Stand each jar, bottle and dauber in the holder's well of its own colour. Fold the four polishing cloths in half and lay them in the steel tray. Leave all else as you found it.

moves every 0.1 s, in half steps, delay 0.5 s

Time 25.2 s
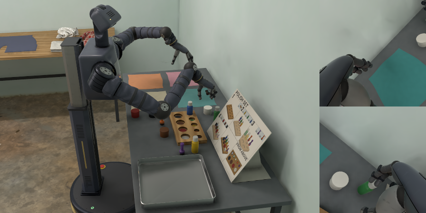C530 R566728669499600499598501517050t514515625i524579625m506579626r490540566l479539559e499706603 L532705743500600500400500510096t515512623i521394624m504394625r487393622l472396602e452674801

R506514498
hold
hold
hold
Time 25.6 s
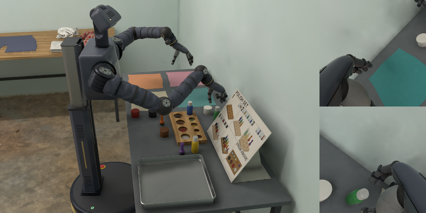C530 R578733665499600499599501514050t514515625i524579625m506579626r490540566l479539559e500704605 L532705743500600500400500510096t515512623i521394624m504394625r487393622l472396602e452674801

R500506500t501506500i500495500m500494500
R500512500
R498520501t500501500i500499500m500498500
R498522501t500506499i500498500m500498499r500500499
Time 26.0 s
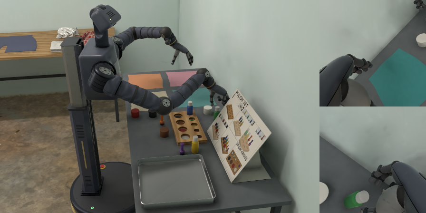C530 R580735665500600500599500513050t514515625i524579625m506579626r490540566l479539559e500704605 L532705743500600500400500510096t515512623i521394624m504394625r487393622l472396602e452674801

R498524499500502500500t500500499i500499500r500501500
R499524498t500506499i500497500m500496499r500500499
R500520500t500499500i500499500m501500500r500500501
R500512500
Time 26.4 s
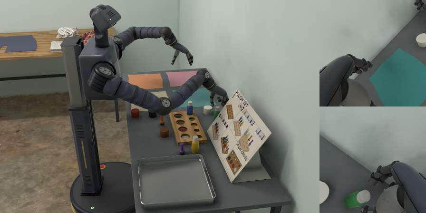C530 R580738665500600500599500513041t515519625i524575625m506574626r490540566l479539559e499705606 L532705743500600500400500510096t515512623i521394624m504394625r487393622l472396602e452674801

Rm500501501
hold
Rr500500499
hold
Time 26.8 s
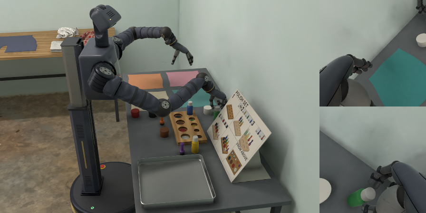C530 R579743665500600500599500512035t515523624i524573625m506572625r490540566l479539559e498708606 L532705743500600500400500510096t515512623i521394624m504394625r487393622l472396602e452674801

Rt500504500i500496500m500495500
Ri500495500m500494500
Rt500504500i500495500m500494500
Rt500503500i500495500m500494500
Rt500503500i500495500m500494500
Rt500503500i500495500m500494499
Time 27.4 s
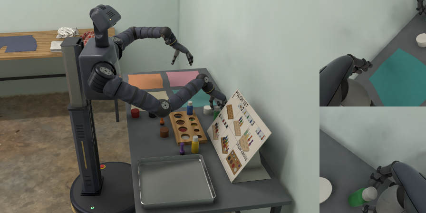C530 R579743665500600500599500512036t515521624i524572625m506572626r490540566l479539559e498708606 L532705743500600500400500510096t515512623i521394624m504394625r487393622l472396602e452674801

Rt500504500i500495500m500494499
Rt500499500i500495500m500499500
Rt500503499i500499499m500499499
Rt501510498i499497499m500496498r500500498l500501499
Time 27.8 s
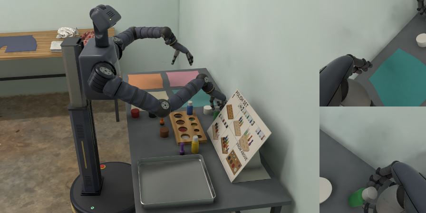C530 R579743665500600500599500512024t515526624i524565625m506564626r490540566l479539559e498708606 L532705743500600500400500510096t515512623i521394624m504394625r487393622l472396602e452674801

Rt501517496i499495498m500493497r500500497l500500497
Rt501512497m500495498r500500497
Rt501512497i499493498m500493498r500500497l501500497
Rr500500497
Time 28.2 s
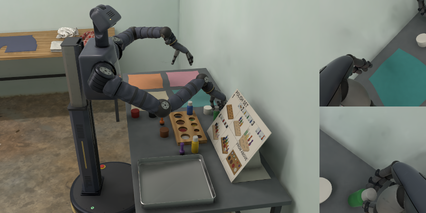C530 R579743665500600500599500512021t515525624i524562626m506561625r490540566l479539559e498708606 L532705743500600500400500510096t515512623i521394624m504394625r487393622l472396602e452674801

Rr500500497l501501498
Rr500500497l500500498
hold
Rr500501497l500500498
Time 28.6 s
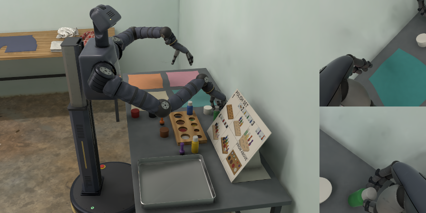C530 R579743665500600500599500512019t515528624i524562625m507561625r490540562l479539556e498708606 L532705743500600500400500510096t515512623i521394624m504394625r487393622l472396602e452674801

hold
Rt501513497m499493497l500501498
R500488500t501514496i499493498r500501499
R498474499l500501499
R496458499r500501499l500501499
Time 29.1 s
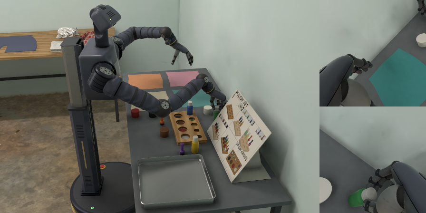C530 R579743665500600500599500512019t515528624i524562625m507561626r490540558l479539553e498708606 L532705743500600500400500510096t515512623i521394624m504394625r487393622l472396602e452674801

R487448497
R467452492t501516495i498492497m500492496r499502499l500501500
R446464490501498502500t501517495i498491497m500491496
R434476486
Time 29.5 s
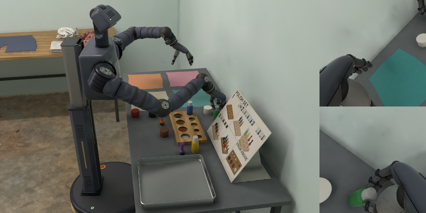C530 R579741665500600500599500512019t515528624i524562625m506561625r490541557l478540551e498707606 L532705743500600500400500510096t515512623i521394624m504394625r487393622l472396602e452674801

R430484487e484516461
R427494490e482518463
R426500495
R426504495
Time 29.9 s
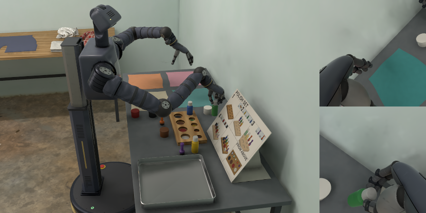C530 R573731664500600500599500513018t515528624i524562625m506560625r490543556l478542551e498707601 L532705743500600500400500510096t515512623i521394624m504394625r487393622l472396602e452674801

R429508496
R439516497
R452522500
R469522502
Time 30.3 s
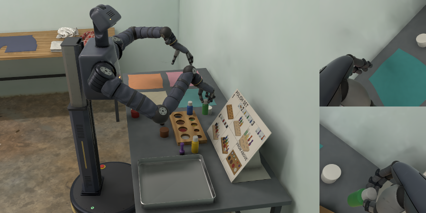C530 R558729661500600500599500513018t515528624i524562625m506560625r490543556l478542551e494711593 L532705742500600500400500510096t515512623i521394624m504394625r487393622l472396602e452674801

R484518500
R494510500
hold
hold
